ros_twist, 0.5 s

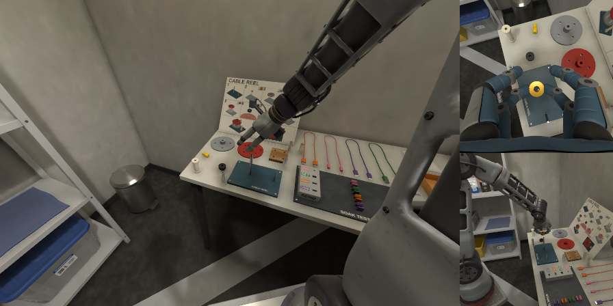R 791 25 171, 39 39 -83, 70 -71 0, 43, tips 18 -29 147, 18 30 146, -18 18 148, -18 -18 147. Base. Head -10 39. Camera 321 175 514, 77 -14 -63, -17 -98 0

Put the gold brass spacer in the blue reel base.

twist: {linear: {x: -0.001, y: -0.010, z: -0.015}, angular: {x: -0.02, y: 0.00, z: -0.02}}
gripper: {position: 0.044}
thumb: {thumb_x: 0.000, thumb_y: 0.000, thumb_z: 0.000}
index: {index_x: 0.000, index_y: 0.000, index_z: 0.000}
middle: {middle_x: 0.000, middle_y: 0.026, middle_z: 0.007}
ring: {ring_x: 0.000, ring_y: -0.027, ring_z: 0.013}
cmd_vel: {linear: {x: 0.000, y: 0.000}, angular: {z: 0.000}}
head: {pan: 0.00, tilt: 0.00}
